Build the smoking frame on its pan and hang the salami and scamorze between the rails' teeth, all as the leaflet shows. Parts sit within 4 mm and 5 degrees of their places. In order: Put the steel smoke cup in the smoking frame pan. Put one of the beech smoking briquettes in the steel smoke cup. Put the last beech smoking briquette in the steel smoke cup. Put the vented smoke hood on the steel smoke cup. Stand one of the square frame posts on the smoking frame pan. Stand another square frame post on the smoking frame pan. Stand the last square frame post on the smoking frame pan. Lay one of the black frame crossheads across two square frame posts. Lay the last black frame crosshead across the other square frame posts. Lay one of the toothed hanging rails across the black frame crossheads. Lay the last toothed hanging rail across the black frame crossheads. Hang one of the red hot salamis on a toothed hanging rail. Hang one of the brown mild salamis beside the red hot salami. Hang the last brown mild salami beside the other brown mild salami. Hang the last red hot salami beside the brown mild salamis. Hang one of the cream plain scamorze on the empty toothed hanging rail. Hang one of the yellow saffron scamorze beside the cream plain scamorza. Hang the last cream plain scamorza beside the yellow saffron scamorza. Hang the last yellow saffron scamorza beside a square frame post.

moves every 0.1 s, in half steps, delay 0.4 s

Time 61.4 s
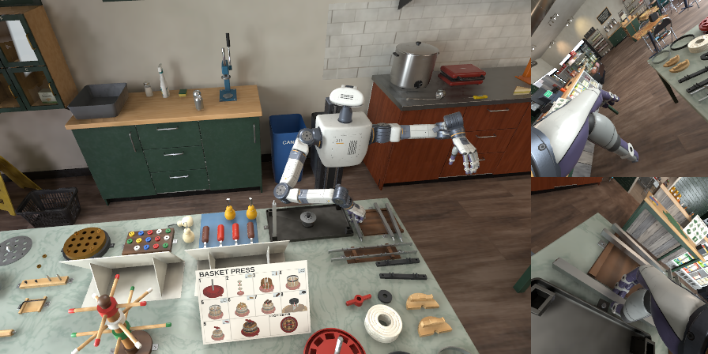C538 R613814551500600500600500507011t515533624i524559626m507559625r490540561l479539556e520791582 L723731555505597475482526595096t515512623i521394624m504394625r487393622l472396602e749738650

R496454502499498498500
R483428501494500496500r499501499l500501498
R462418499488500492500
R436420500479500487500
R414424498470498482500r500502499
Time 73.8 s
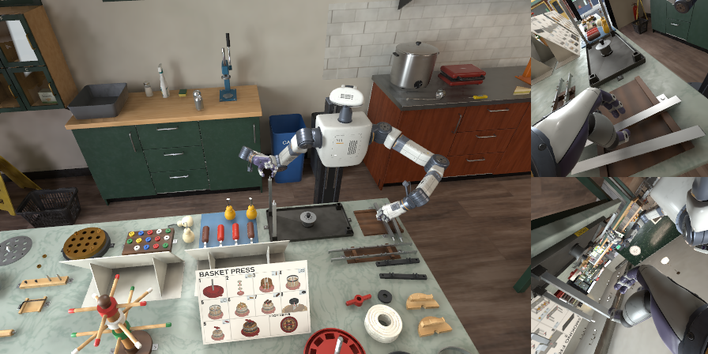C538 R498768595512500401599502512036t515521624i524572625m506572625r490540566l479539559e515812680 L650808550497597526599500510030t515476624i524431625m506431625r490460566l478461559e725763601

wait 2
Lt500496500i500504500m500505500
hold
Lt500496500i500504500m500505500
Lt500496500i500504500m500505500
Li500504500m500505500
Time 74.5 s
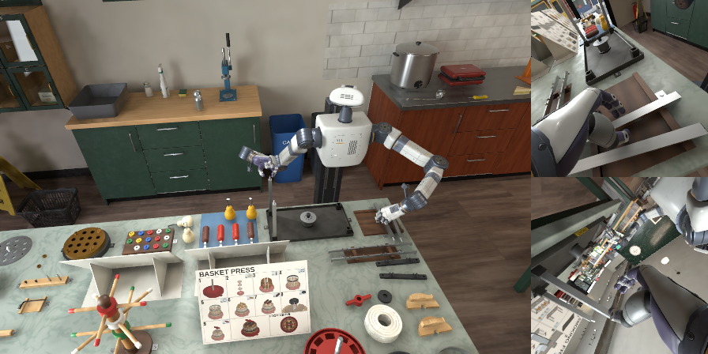C538 R498768595512500401599502512036t515521624i524572625m506572625r490540566l479539559e515812680 L650812551497597526599500510030t515476624i524431625m506431625r490460566l478461559e725765602

Lt500496500i500504500m501505500
Lt500496500i500504500m500505500
Lt500499500i500504500m500500499
Lm500502499
Lt500491498i499503499m500506498r500500499
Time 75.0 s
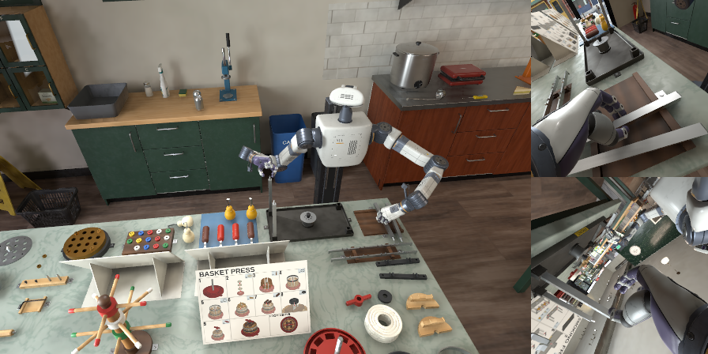C538 R498768595512500401599502512036t515521624i524572625m506572625r490540566l479539559e515812680 L650812551497597526599500510016t515470624i524438625m506439626r490460566l478461559e725765602

Lt501482494i498506497m499510496r500500497l501499498
Lt502476491i498509496m499512494
Lr500500497l501499497
Li499510497m500512495r500500497
Ll500500498
Lr500500497l500500498
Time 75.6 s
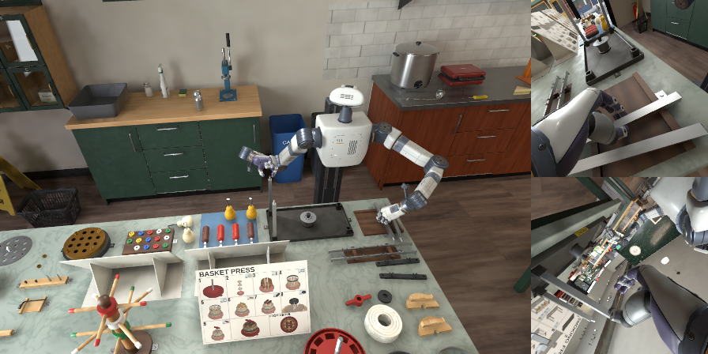C538 R498768595512500401599502512036t515521624i524572625m506572625r490540566l479539559e515812680 L650812551497597526599500510011t515468624i523441625m506441626r490460565l479461559e725765602

hold
L500500500r500500497l500499498
L500484500
L500456500r499499498l500499498
L497428503495502504500
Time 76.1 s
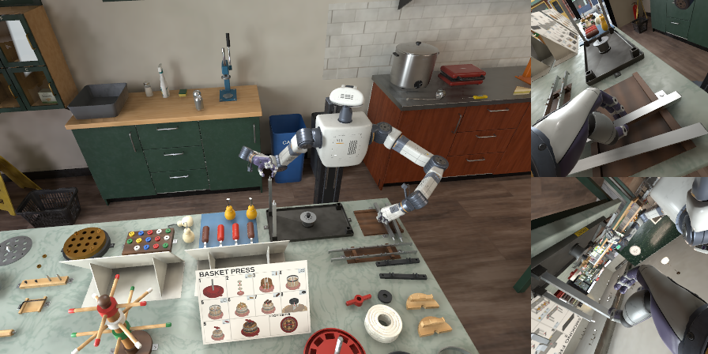C538 R498768595512500401599502512036t515521624i524572625m506572625r490540566l479539559e515812680 L650812550497597526599500510010t515467624i524441625m507441626r491460560l479460555e725765602

L493414510489504509500e517468510
L492416517480508515500m498513494r500499499l500499499e524474520
L489422520474510520500e528482529
L491430524471512524500e528492534
L489430525469512524500r500498499e529494537
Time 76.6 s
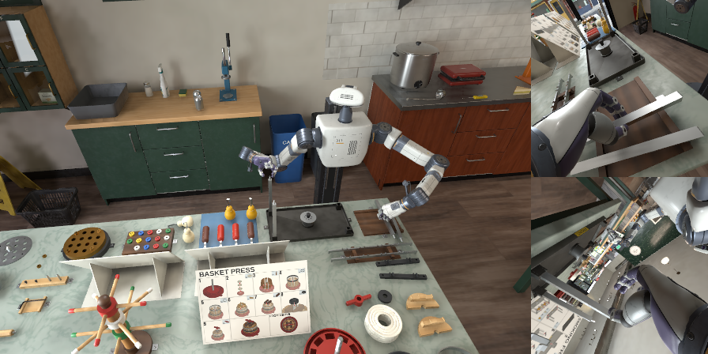C538 R498768594512500401599502512036t515521624i524572625m506572625r490540566l479539559e515812680 L650805550497597525600501510010t515467624i524441625m507441626r490459557l478459552e726763601

L488432523469512524500e527498536
L486434523469512524500e524498535
L484438524469512524500
L483440527469514524500
L484454522478512519500
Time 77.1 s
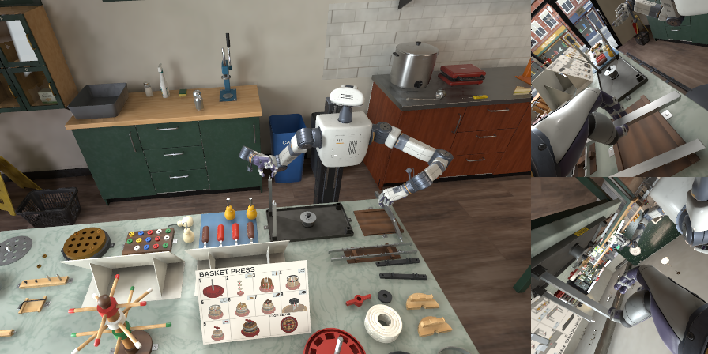C538 R498768594512500401599502512036t515521624i524572625m506572625r490540566l479539559e515812680 L647786555482598505598518500010t515467624i524441625m506442626r490458556l478458551e733758608

L490474513489506509500
hold
hold
hold
Lm500512494l501502502
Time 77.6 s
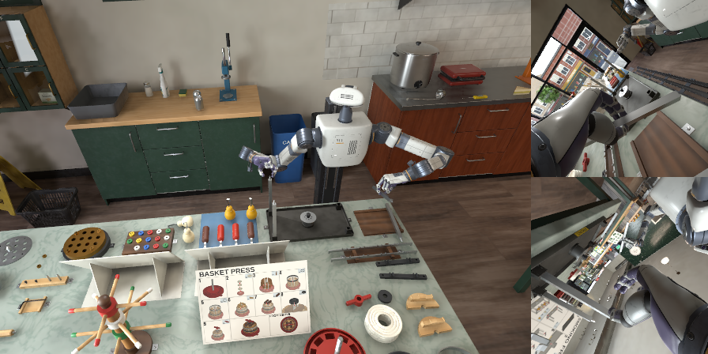C538 R498768595512500401599502512036t515521624i524572625m506572625r490540566l479539559e515812680 L643771560463591483592534483010t515467624i524441625m506442626r490457556l478458551e737759615

hold
hold
Ll501502501
hold
Ll501501501
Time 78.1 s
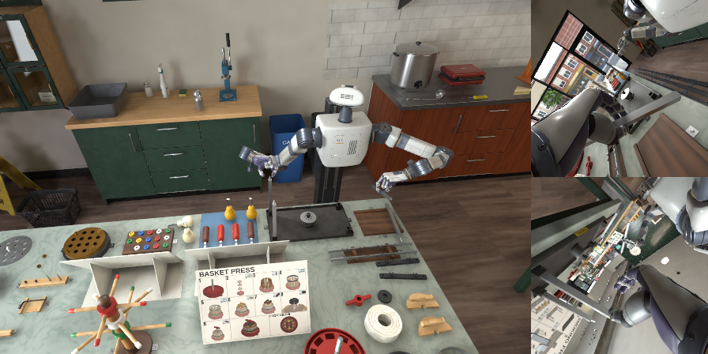C538 R498768595512500401599502512036t515521624i524572625m506572625r490540566l479539559e515812680 L642770560462591482592535482010t516467624i524441625m506442626r490457556l479459552e737759616

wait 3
L489480514488508507500
L475462528475516513500
L466454541468522516500
L460458544469522514500
L455464546471524513500
L451468548470526511500e492504486
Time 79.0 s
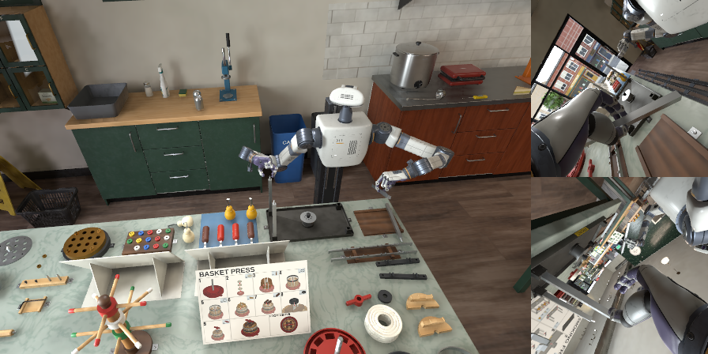C538 R498768594512500401599502512036t515521624i524572625m506572625r490540566l479539559e515812680 L641768561459589480590537477010t516467624i524441625m507442626r490457556l479461553e737759616

L447474549471528508500
L443478554471530504500
L441484554472530501500
L438488553472530501500
L439492551473530503500
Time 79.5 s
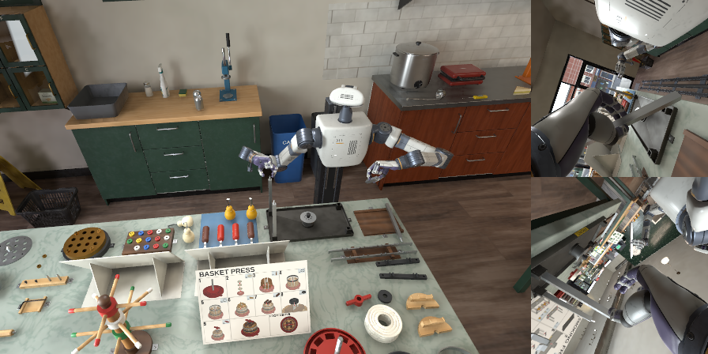C538 R498768594512500401599502512036t515521624i524572625m506572625r490540566l479539559e515812680 L630759572445577468579536451010t516467624i524441625m507442626r490457556l479461553e736761615

L440494548473530503500e461502451
L443498540474530505500e458504453
L446502532473530508500e457510458
L451508522474530509500
L457514512475530513500
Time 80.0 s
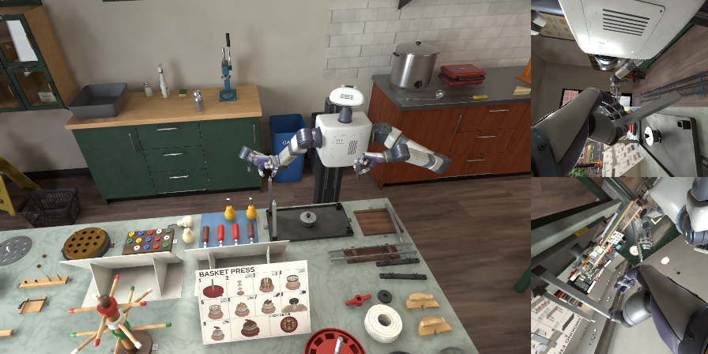C538 R498768594512500401599502512036t515521624i524572625m506572625r490540566l479539559e515812680 L615755584435568466563523426010t516467624i524441625m507442626r490457556l479461553e729762605

L463522496479530516500
L472530482481530521500
L482536464484528524500
L490542452485526526500
L491546445488526527500
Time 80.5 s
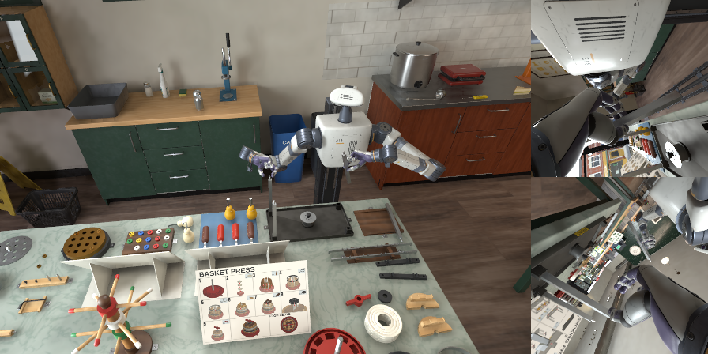C538 R498768595512500401599502512036t515521624i524572625m506572625r490540566l479539559e515812680 L602757590422555470541508409010t516467624i524441625m507442626r490457556l479461553e719766595

L492548447490524526500
L494550461491518519500e472542510
L496548476494510511500e485528511
L499532492
L501514497499502503500
